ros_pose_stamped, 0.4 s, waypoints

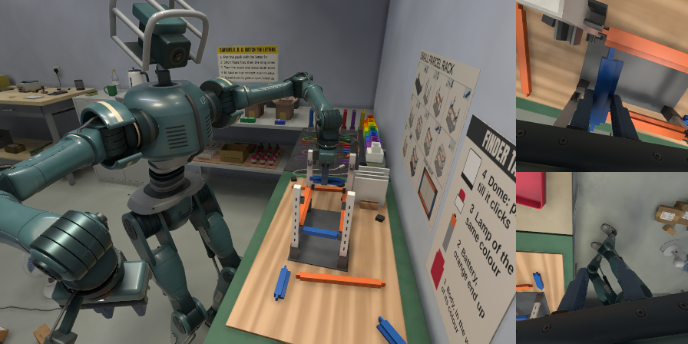R 423 -442 238, -27 23 -94, -74 -67 5, 41. L 461 260 178, -2 4 -100, 40 -92 -5, 26. Base. Camera 799 -570 645, -54 72 -45, 81 59 -3
right_pose: {position: {x: 0.4228, y: -0.4416, z: 0.2376}, orientation: {x: -0.897, y: 0.404, z: 0.172, w: 0.051}}
right_gripper: {position: 0.0409}
left_pose: {position: {x: 0.4606, y: 0.2600, z: 0.1777}, orientation: {x: -0.979, y: -0.202, z: 0.007, w: 0.023}}
left_gripper: {position: 0.0256}
base: {forward: 0.0000, left: 0.0000, turn_left: 0.000}

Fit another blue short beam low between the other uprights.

right_pose: {position: {x: 0.4226, y: -0.4415, z: 0.2381}, orientation: {x: -0.897, y: 0.404, z: 0.172, w: 0.051}}
left_pose: {position: {x: 0.4612, y: 0.2707, z: 0.1490}, orientation: {x: -0.979, y: -0.202, z: 0.005, w: 0.023}}
left_gripper: {position: 0.0007}
